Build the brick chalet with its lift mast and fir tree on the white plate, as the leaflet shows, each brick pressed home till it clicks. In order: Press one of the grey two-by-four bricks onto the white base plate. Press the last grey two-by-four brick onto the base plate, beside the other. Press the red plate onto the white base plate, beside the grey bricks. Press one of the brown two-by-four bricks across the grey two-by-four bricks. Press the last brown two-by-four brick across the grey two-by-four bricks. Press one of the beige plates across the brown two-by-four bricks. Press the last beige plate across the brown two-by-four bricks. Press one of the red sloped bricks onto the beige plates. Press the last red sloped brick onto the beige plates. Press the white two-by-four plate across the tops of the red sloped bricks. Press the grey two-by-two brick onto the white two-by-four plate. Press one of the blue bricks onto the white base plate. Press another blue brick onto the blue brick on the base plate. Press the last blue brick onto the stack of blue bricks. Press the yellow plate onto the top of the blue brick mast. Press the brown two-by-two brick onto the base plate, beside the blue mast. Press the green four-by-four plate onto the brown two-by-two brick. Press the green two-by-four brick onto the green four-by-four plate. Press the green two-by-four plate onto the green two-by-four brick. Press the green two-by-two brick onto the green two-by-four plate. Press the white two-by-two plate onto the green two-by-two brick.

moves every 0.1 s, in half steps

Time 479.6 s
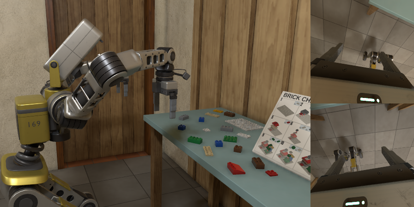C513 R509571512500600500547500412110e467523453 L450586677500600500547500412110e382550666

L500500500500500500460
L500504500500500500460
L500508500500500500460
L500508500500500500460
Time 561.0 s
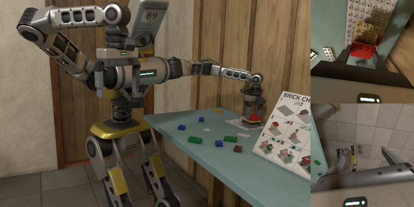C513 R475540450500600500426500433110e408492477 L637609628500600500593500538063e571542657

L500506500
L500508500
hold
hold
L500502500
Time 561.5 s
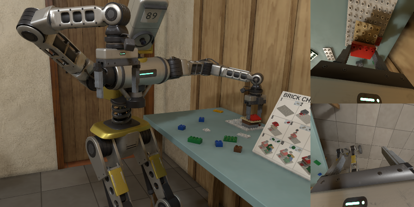C513 R474540450500600500426500433110e408492477 L637609628500600500593500538063e572542656

L500498500500498500511
hold
hold
hold
L502498499
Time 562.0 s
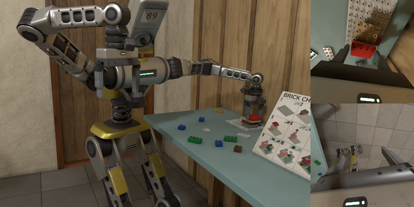C513 R475540450500600500426500433110e408492477 L637608628500600501592500539074e571542657

L504490492
L505480485500502500474
L505480485
L505484490500500500500
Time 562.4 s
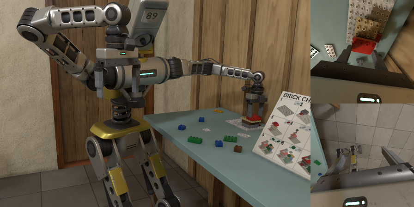C513 R475540450500600500426500433110e408492477 L638605626500600501593500538047e573542656

L502494495
L499504498
L500508500
L500510500
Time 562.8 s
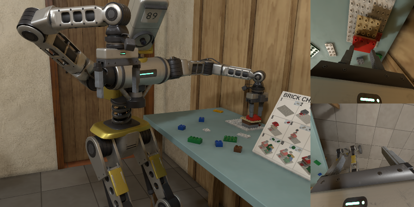C513 R475540450500600500426500433110e408492477 L638605625500600501592500538048e573542655

L500520500
L500528500
L499536503
L499544503
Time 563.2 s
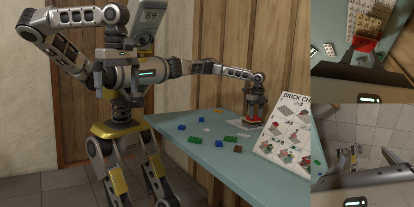C513 R474540450501600500426500433110e408492477 L638607625501600500592499538048e574541655

L498544505
hold
hold
hold
hold
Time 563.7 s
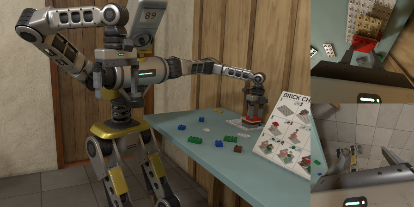C513 R474541450501600500426500433110e408492477 L638607625500600501592499538048e574541654

L500520504
L500504504498500501526
L499500503
L499500503
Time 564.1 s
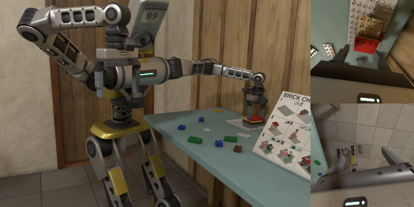C513 R475540450500600500426500433110e408492477 L638607625500600501592500538074e573541655

hold
L500496500
L500482500e494506502
L504466494499498498500e500506500
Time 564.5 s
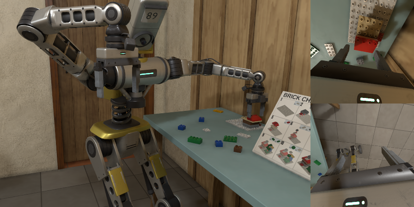C513 R475540450500600500426500433110e408492477 L638604625500600500592500538074e573542655

L524470468495490498500e519494482
L544486439490482495497
L557506423487480494500
L560524420486478492500
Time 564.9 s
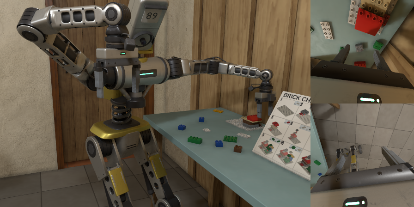C513 R475540450500600500426500433110e408492477 L648603612504600493587500550071e580539648

L560530420486476492500
L560532420488476490500
L560532420488478490500
L559530423488478490500e537502427
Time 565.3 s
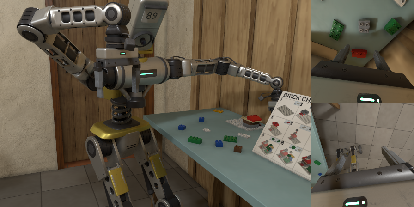C513 R475540450500600500426500433110e408492477 L661610594512598485576500565071e589538633

L552526434490480491500e530504431
L542522446493484492500e522508439
L529516464495490493500
L518512480496494495500
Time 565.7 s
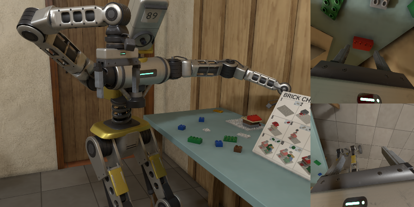C513 R475540450500600500426500433110e408492477 L669614584519596482569500572071e594539620

L508506493
hold
hold
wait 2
L500512500500498500500
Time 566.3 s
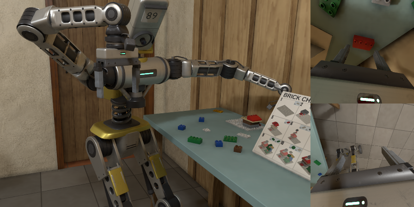C513 R475540450500600500426500433110e408492477 L670614583520596481569500573071e595540619

L498522501500496500500
L498530501
L499530498
L499522498
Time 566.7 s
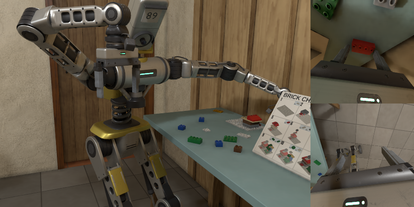C513 R475540450500600500426500433110e408492477 L670620583520596482567500574071e595542617

L500512500500500500460
L501506502500500500460
L500504500500500500460
L500504500500500500490
L500500500500500500490
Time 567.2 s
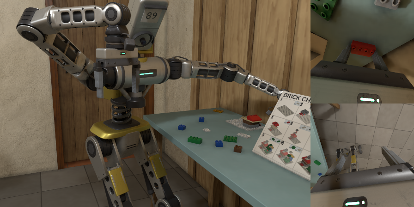C513 R474540450500600500426500433110e408492477 L670621583520596482567500574063e595543616

L499484503500496500490
L495466510500488500500
L484458527500464500500
L475462543500442500500
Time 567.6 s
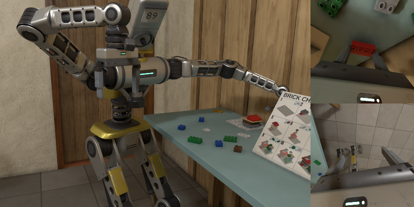C513 R475540450500600500426500433110e408492477 L668615586523596485557500582063e594539623

L470468552500432500500
L469472554500428500500
L469470554500426500500
L468470552501426502500
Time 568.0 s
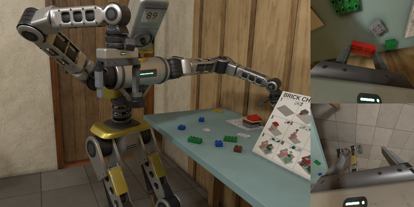C513 R475540450500600500426500433110e408492477 L661608598528596499506500600063e588536637

L468470552499428503500
L466470553500428500500
L466470553500428500500
L464474554500428500500
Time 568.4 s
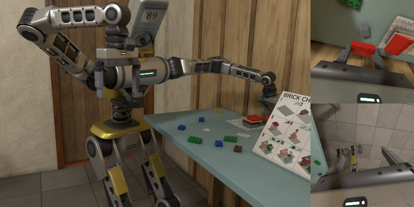C513 R475540450500600500426500433110e408492477 L654602609525596513453500588063e583538644

L464480552500428500500
L464486552500428500500
L466492551501428502500
L463494550501428502500
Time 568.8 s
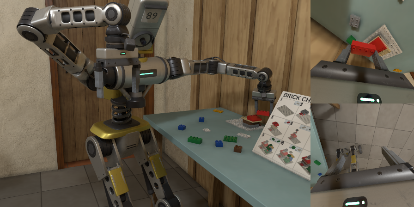C513 R475540450500600500426500433110e408492477 L646598621514596524414500550063e579540649

L463494550500428500500
L462494548500428500500
L462492548500428500500
L464494545500432500500
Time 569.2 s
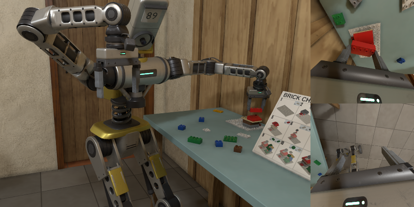C513 R475540450500600500426500433110e408492477 L637597632500596528400500497063e575541653

L470502539500440500500e485514512
L476510532500452500500
L487516518500472500500
L494522507
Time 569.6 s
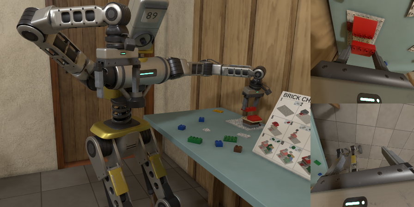C513 R475540450500600500426500433110e408492477 L632598639490596526407500462063e572543656

L500518500
L502510499
L502504499
hold
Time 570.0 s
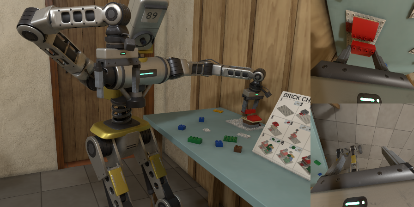C513 R475540450500600500426500433110e408492477 L632601639490596526407500462063e573543655

hold
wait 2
L503504503500496500500
L507508506500492500500
L506508504
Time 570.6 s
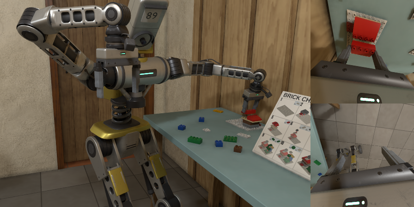C513 R475540450500600500426500433110e408492477 L633602640489596525409500459063e573543655

L503510501
L500516500
L500520500
L501518497
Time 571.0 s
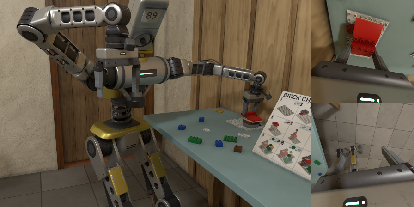C513 R475540450500600500426500433110e408492477 L633605640489596525409500459063e574543654

L501514497
L501510497
L500508500
L500508500
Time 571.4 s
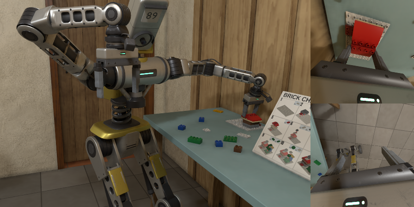C513 R475540450500600500426500433110e408492477 L633608639489596525409500459063e574542654

L500508500
hold
hold
L500504500
L500500500498500501511
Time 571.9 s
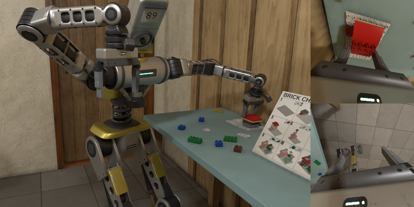C513 R474540450500600500426500433110e408492477 L633608639489596526409501459063e575542654

L500498500
hold
hold
L499498503
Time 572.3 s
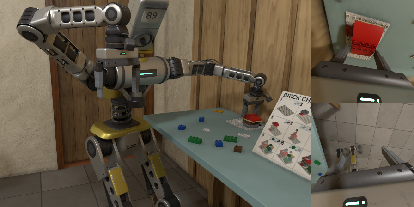C513 R475540450500600500426500433110e408492477 L633608639489596525409500459074e574542654

L496490508
L496482512500500500474
L495480510
L495486508
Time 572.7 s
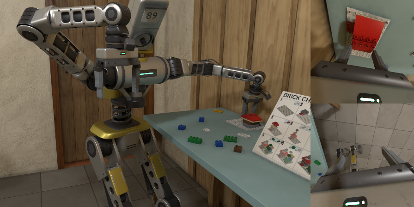C513 R475540450500600500426500433110e408492477 L633604641489596525409500459047e573543655

hold
L501504502
L500506500
L500510500
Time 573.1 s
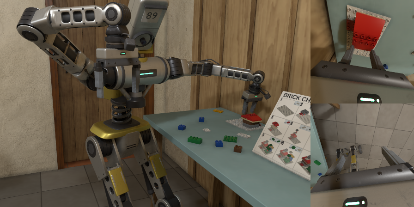C513 R475540450500600500426500433110e408492477 L632604642489596525409500459048e572543656

L499520503
L499528503
L498538505
L498546505
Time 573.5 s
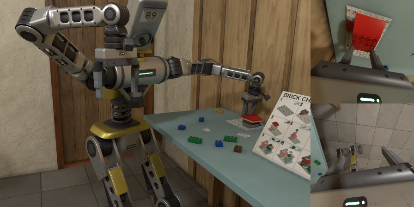C513 R474540450501600500426500433110e408492477 L632606642490596525409501459048e573543656

L498544507
hold
hold
hold
